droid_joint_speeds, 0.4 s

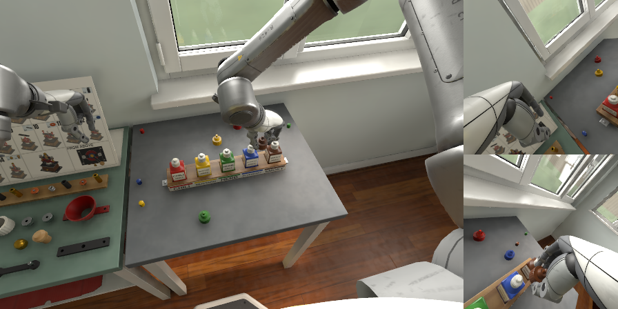R joints 109 40 -127 105 -97 72 -30, 552 -207 150, 0 0 -100, 38 -92 -1, 27, tips 15 29 134, 25 73 135, 6 72 135, -11 47 60. L joints 107 76 -125 130 41 -40 90, 598 242 250, 0 -1 -100, -98 21 0, 13, tips 15 -30 134, 16 -71 135, 7 -47 80, -11 -44 71. Torso joints 714. Base. Head -13 51. Camera 130 -15 657, 61 -14 -78, -23 -97 0

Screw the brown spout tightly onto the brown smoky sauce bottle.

[-0.11, 0.60, 0.04, 0.33, -0.99, -0.47, -0.95, 0.88, 0.000, 0.000, 0.000, 0.000, 0.000, 0.000, 0.000, 0.000, 0.000, 0.000, 0.000, 0.000, 0.01, 0.01, 0.00, -0.01, 0.02, 0.01, -0.02, 0.88, 0.000, 0.000, 0.000, 0.000, 0.000, 0.000, 0.000, 0.000, 0.000, 0.000, 0.000, 0.000, -0.005, 0.000, 0.000, 0.000, 0.00, 0.00]
